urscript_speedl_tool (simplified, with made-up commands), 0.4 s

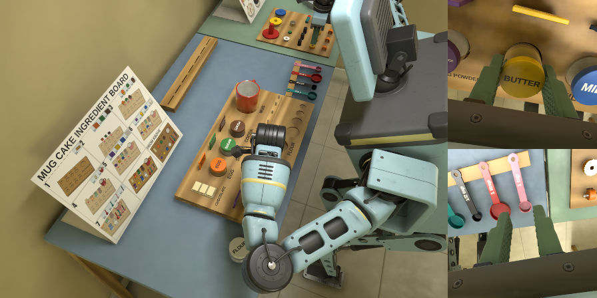R 329 797 1073, -1 100 1, 31 0 95, 26. L 110 884 516, 1 100 -1, 38 0 92, 43. Base. Camera 941, -1 81 58, 100 1 0

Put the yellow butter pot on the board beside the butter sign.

right: speedl(in_tool([0.000, 0.000, 0.000, 0.00, 0.00, 0.00]), a=5)
right: rq_move(196)
left: speedl(in_tool([0.000, 0.000, 0.024, 0.00, 0.00, 0.00]), a=5)
left: rq_move(178)
set_base([0.000, 0.000, 0.000])
